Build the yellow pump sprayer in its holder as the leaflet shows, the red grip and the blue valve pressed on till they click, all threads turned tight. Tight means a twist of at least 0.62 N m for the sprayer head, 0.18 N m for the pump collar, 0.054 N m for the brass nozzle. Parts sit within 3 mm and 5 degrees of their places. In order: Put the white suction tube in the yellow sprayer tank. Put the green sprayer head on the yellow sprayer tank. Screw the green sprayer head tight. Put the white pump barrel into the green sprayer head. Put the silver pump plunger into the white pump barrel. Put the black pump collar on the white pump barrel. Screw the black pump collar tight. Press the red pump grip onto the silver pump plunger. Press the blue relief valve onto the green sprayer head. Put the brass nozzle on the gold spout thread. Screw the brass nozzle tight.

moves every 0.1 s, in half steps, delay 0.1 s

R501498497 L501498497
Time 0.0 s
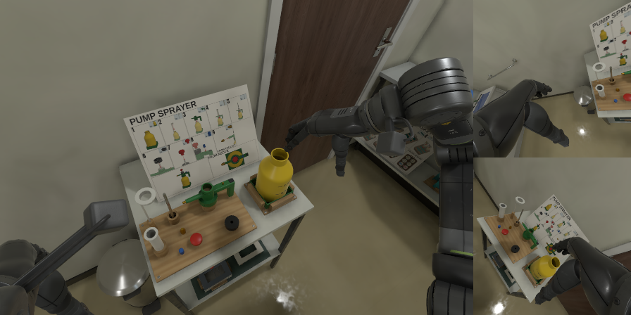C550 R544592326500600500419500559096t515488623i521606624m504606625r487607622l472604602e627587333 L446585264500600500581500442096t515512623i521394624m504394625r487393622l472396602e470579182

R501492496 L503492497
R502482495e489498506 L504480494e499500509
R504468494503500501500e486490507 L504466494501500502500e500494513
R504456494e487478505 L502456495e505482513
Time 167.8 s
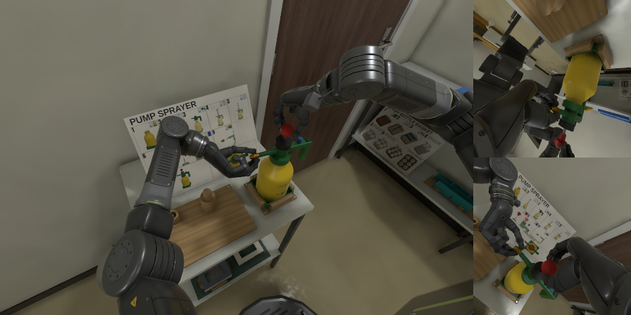C550 R537600359500600500436500577029t516524624i524568625m507568625r490543556l478542551e628578343 L515621351594500534475433570010t515466625i524442626m506442627r490460566l478461559e466601274

Lt501491496i499503498m500503497r500500498l501500499
Lt501486495i499504498m500504497r500500497l501500497
hold
L499498496503500501500i499505498m499505498r500500497l501500497
L499498496520500508500r500500497
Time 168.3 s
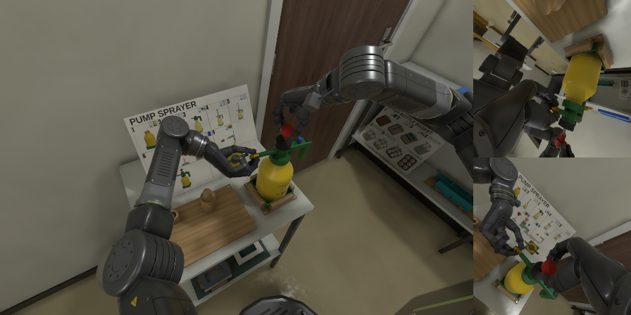C550 R537600359500600500436500577029t516524624i524568625m507568625r490543556l478542551e628578343 L516621351594500534475433569008t515464624i524441625m507441625r490460563l479461556e466601274

L499498496542500515500t501489497r500500497l500500498
L499500496571500525500e451516452
L499500496593500532500r500500497l500500498
L499500496606500538500
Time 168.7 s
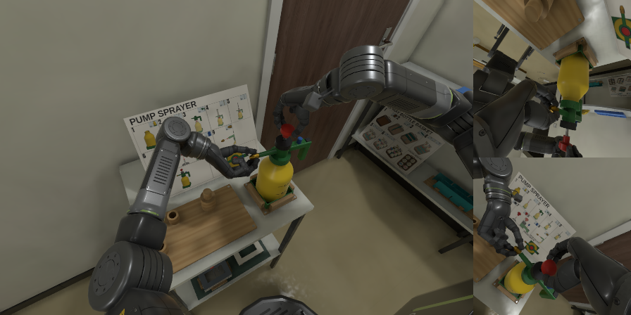C550 R537600359500600500436500577029t516524624i524568625m507568625r490543556l478542551e628577343 L516621351594500534486409540007t516464624i524442625m506441625r491460560l479461554e457604265

L499500496610500539500
L499500496610500539500t500488496r499499499l500499499
L499500496607498537500e479550427
L499500498610498539500
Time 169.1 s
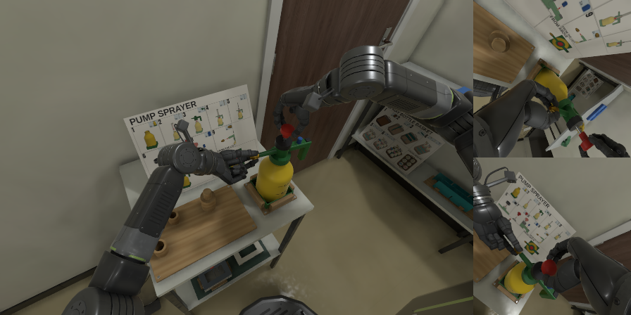C550 R537600359500600500436500577029t515524624i524568625m507568625r490543556l478542551e628578343 L516621351594500533512407465007t516464624i524442625m506442625r490460558l479460552e451614249

L499500498607500537500r500499499l500499499
L497500497588498532500
L497500499566498523500e506528470
L497500499553498517500t499489496r500498499l500499499
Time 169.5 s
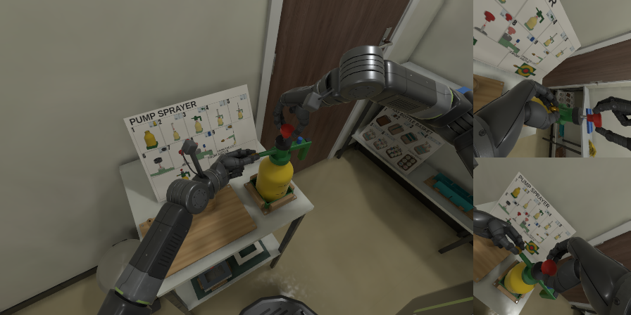C550 R537600359500600500436500577029t515524624i524568625m507568625r490543556l478542551e628578343 L516621351594500533530456415007t516464624i524442625m506441625r490459557l478459551e452623240

L497500499550500516500e514522486
L499500498549500518500
L500498500549498518500
L499500498549498516500
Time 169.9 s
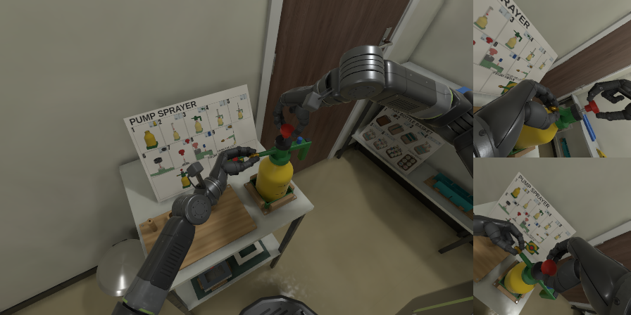C550 R537600359500600500436500577029t515524624i524568625m507568625r490543556l478542551e628578343 L516621351594500533533488406007t516464624i524442625m506441625r490457556l478458550e455628238

L499500498550500516500
L499498498554500519500
L497498499561500522500
L497498499571500525500
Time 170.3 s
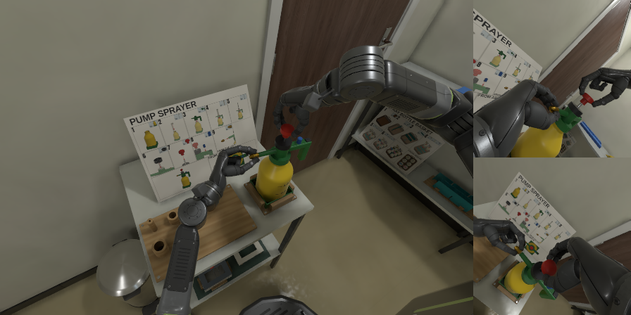C550 R537600359500600500436500577029t516524624i524568625m507568625r490543556l478542551e628578343 L516621351594500533532531410007t516464624i524442625m506441625r490457556l478458550e481644238

L497498499578500527500
L499498498588500530500e547480570
L499498498595500533500e500456581
L499498498595500533500e468438586
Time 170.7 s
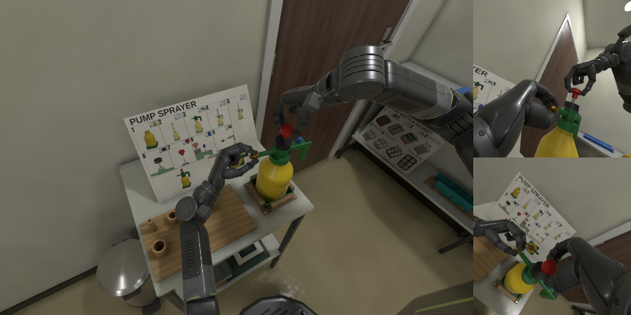C550 R537600359500600500436500577029t516524624i524568625m507568625r490543556l478542551e627578343 L516621351594501534522574437007t516464624i524442625m506442625r490457556l478458550e492644246

L499496498591500533500e458420594
L499496498581500530500e462408595
L499496498569502526500
L497494497547502519500t498490497
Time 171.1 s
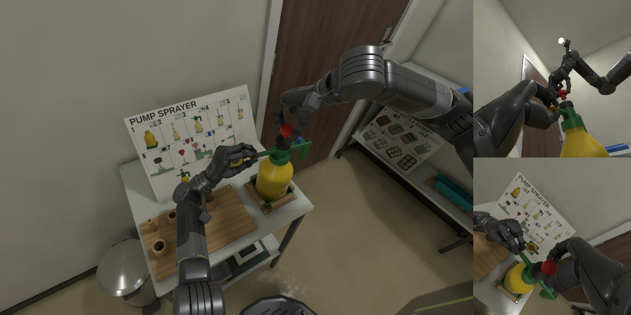C550 R537600359500600500436500577029t516524624i524568625m507568625r490543556l478542551e628578343 L516622351594500535500600501007t516464624i524442625m506441625r490457556l478458550e485624269

L499494496523502511500
hold
hold
hold
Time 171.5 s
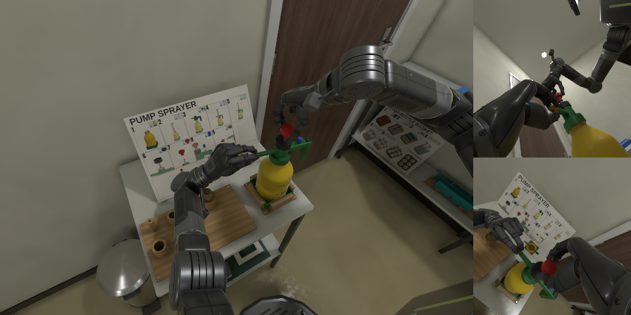C550 R537600359500600500436500577029t516524624i524568625m507568625r490543556l478542551e628577343 L516621351594500535494599516007t515464624i524442625m506441625r490457556l478458550e485619273

Lt499495498i499503499m500502499
Lt500499500i500499500m500500501e489496500
L499496496497500499500t500501500m500499500
L497496497493500498500t500501500i500498500m500498500
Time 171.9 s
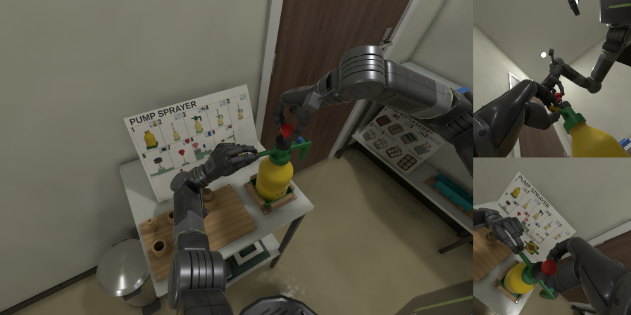C550 R537600359500600500436500577029t516524624i524568625m507568625r490543556l478542551e628578343 L516621351594500534494598516009t515465624i524442625m506441625r490457556l478458550e485619273

L499498496478500493500t500502500i500498500m500497500
L501498496460500485500t500502500i500497500m500497500e496560444
Rt502513497m499493498 L500498494439498478500t500505500i500495500m500496500r500502504l500502503
L498496494425496474500m500496500r500501504l500501503
